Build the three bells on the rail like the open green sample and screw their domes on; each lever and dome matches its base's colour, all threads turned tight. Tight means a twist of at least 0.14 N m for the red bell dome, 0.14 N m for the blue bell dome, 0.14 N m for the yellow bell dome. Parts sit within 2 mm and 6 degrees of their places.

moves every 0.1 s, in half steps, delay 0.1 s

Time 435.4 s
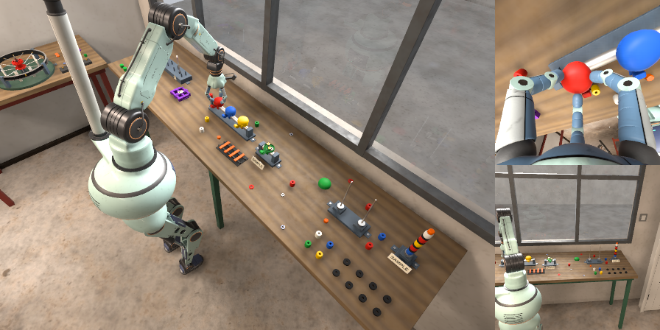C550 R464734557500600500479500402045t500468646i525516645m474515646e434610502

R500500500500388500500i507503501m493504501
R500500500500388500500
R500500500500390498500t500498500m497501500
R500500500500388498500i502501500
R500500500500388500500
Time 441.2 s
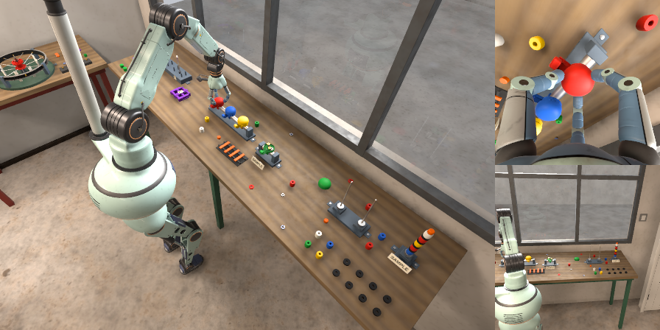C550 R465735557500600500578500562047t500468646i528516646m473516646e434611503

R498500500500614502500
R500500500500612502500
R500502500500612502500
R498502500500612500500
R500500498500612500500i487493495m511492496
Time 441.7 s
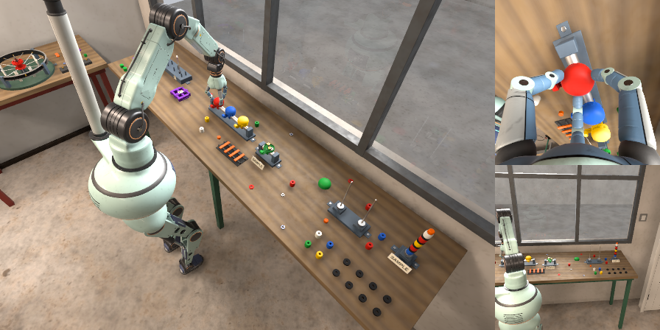C550 R465735557500600500596500473047t500468646i528515646m474516646e434611503

R500500500502612502500
R500500500502612502500
R500500500500610500500
R500500500500610500500
R500500500500614500500
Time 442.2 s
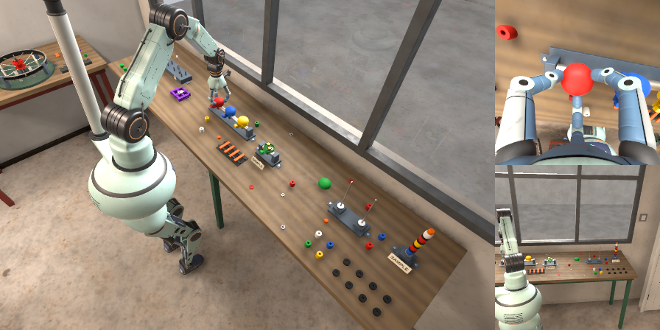C550 R464735557500600500515500401047t500468646i528515646m473515646e434611503

R500500500500604502500
R500500500500566500500
hold
R500500498500504500500
hold
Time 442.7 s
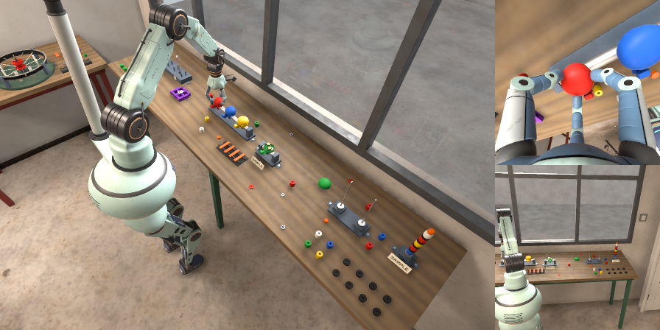C550 R464735557500600500465500406047t500468646i527515646m473515646e434611503

hold
R500494500t500508498i491495497m508495498
R500488500500492500500t500503499i497498499m503498499
R500490500500452500500t500499500i501501500m499501500
R500496500500408498500t500495500i504502500m496503500
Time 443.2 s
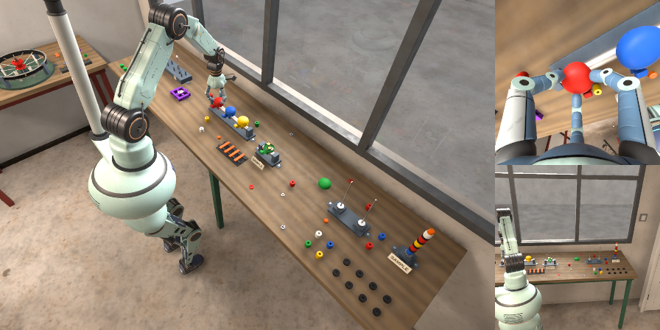C550 R464733557500600500480500402043t500470646i525514645m474513645e434610502

R500500500500388498500t500492501i507504501m494504501
R500500500500384500500i507504501m493505501
R500500500500384500500t500496501
R500500500500384498500t500498500i503502500
R500500500500384498500
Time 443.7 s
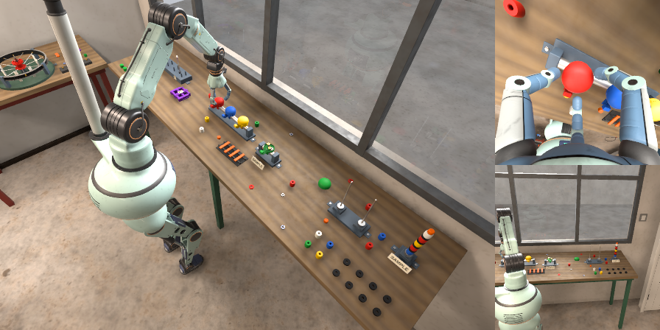C550 R464733557500600500569500427060t500462647i533518646m467518646e433610502

R500500500500384500500i501501500m499501500
R500500500500384500500
R500500500500384498500
R500500500500384498500
R500500500498384498500
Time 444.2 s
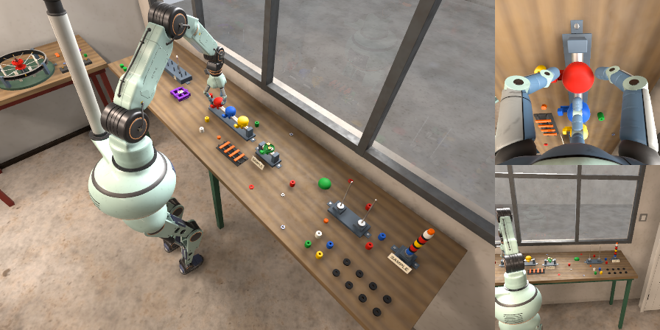C550 R464733557500600500593500537062t500461647i534519646m466519647e433610502

R500502500498384498500
R500502500500384500500
R500500500500384500500
R500500500500392498500
R500506500500432498500
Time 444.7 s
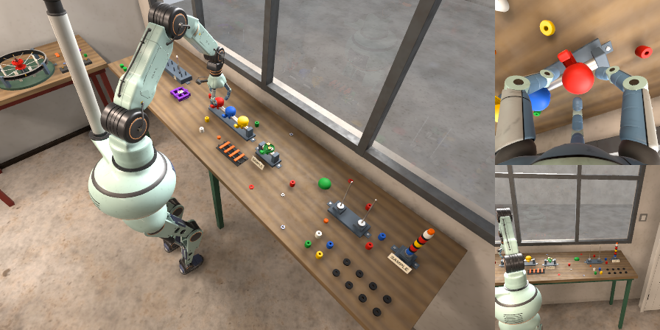C550 R464734557500600500513500599062t500461647i534519646m466520647e433610502

R500512500500476500500
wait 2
R500500500
hold
Rt500505500i496498500m504498500
hold
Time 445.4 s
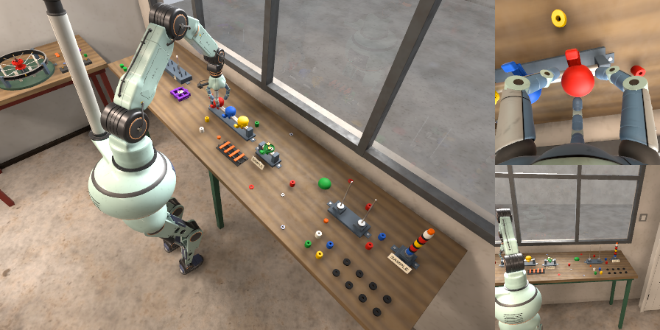C550 R464735557500600500502500600061t500461647i533519646m466519647e434611503

Rt500505500m504498500
Rt500505500i496498500m504498500
Rt500505500i496498500m504498500
Rt500505500i496498500m504498500
Rt500501500i500500501m501499500
Rt500505498i494496498m507496498
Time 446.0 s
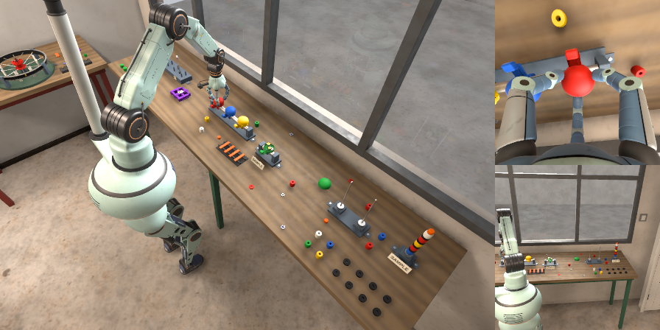C550 R464735557500600500502500600049t500469647i528516647m471517647e434611503

Rt500510496i487493495m513492495
Rt500514495i483490493m518489493
R500500500500506500500m517490493
R500500500500540500500
R500502500500580500500i485492494
R500500500500598502500
R500500500500600502500i484493494m515490494
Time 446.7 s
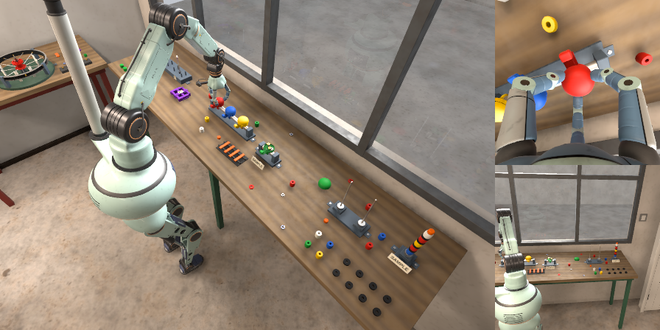C550 R464735557500600500540500591046t500470646i527515646m473517646e434611503

R502502500500600502500
R502500500500598500500
R502500500500600500500
R502500500500600502500
R502500498500600502500
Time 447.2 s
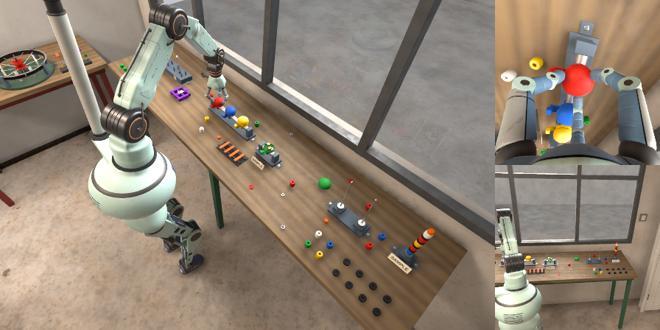C550 R464735557500600500598500522046t500470646i527515646m473516646e434611503

R502500498500600500500
R500502498500600500500i482496494m513488494
R500502498500596500500
R502502498500562500500i479500494m510484495
Ri480500494m507485496
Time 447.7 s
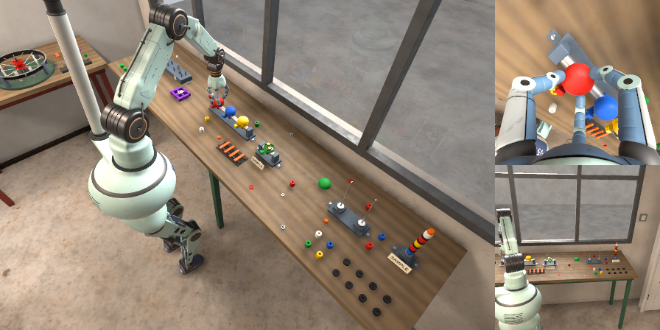C550 R464735557500600500579500439043t500471646i528511645m477518645e434611503

hold
Ri481502495m508485495
Rt500509497i489497497m507489497
Rt500503499i495500499m502496499
Rt500499500i501500500m499501500
Rt500497500i503502500m497502500
Rt500495500i504503500m496503500
Rt500492501i506507501m492503501
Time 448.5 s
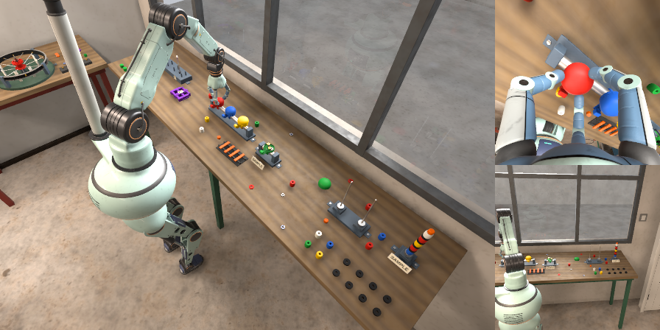C550 R465735557500600500577500436047t500468646i529511645m475518645e434611503

Rt500492500i506508501m493502501
Rt500495500i503506501
Rt500499500m497500500
R498492500i499501500
R498480500m499499500
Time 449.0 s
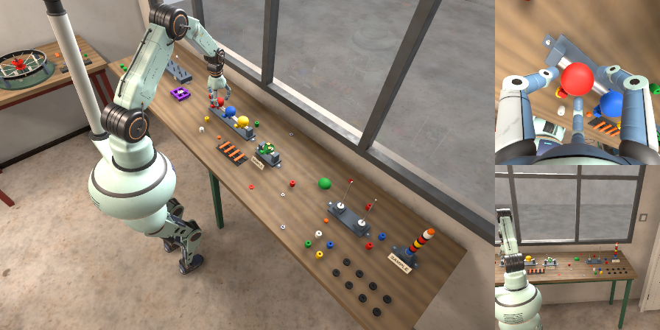C550 R465735557500600500577500436063t500460646i535519646m467520646e434611503

R500466500
R500454500
R500434500
R500418500
R500416498
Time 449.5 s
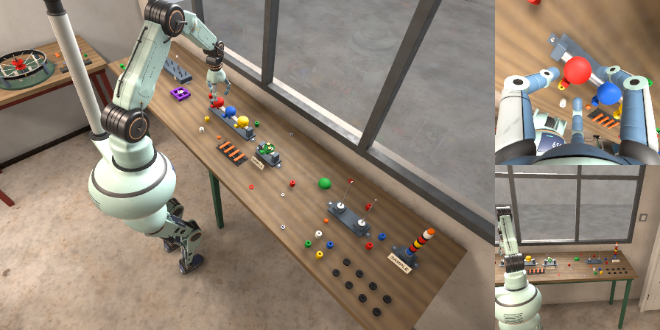C550 R465724557500600500577500436063t500461646i535520646m466520646e431605499

R500426498
R500446500
R500466502
R500484502
R500496500
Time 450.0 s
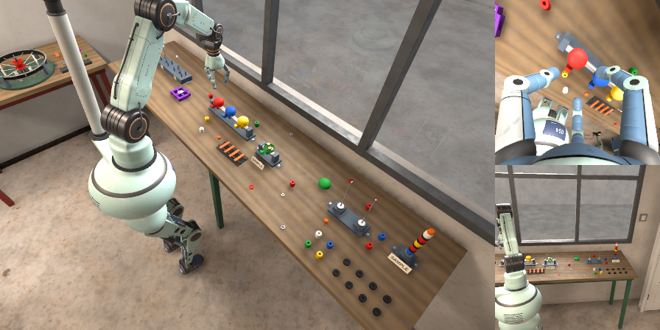C550 R464707557500600500577500436063t500461646i535520646m466520646e428598492

hold
hold
hold
hold
hold
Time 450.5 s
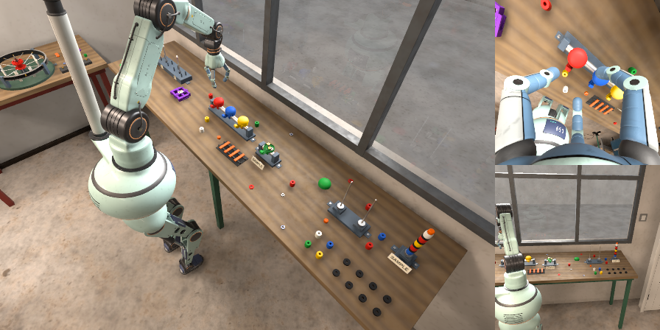C550 R464707557500600500577500436063t500461646i535520646m466520646e428598492

hold
hold
hold
hold
hold
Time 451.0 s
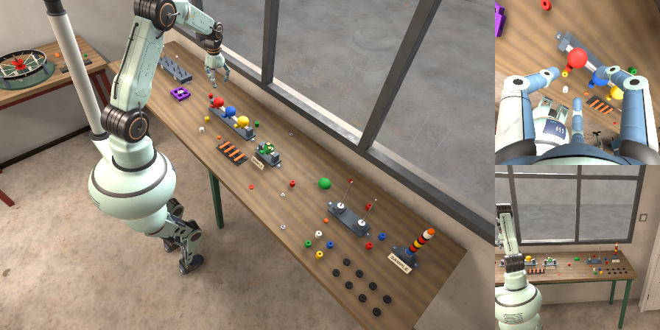C550 R464707557500600500577500436063t500461646i535520646m466520646e428598492

done
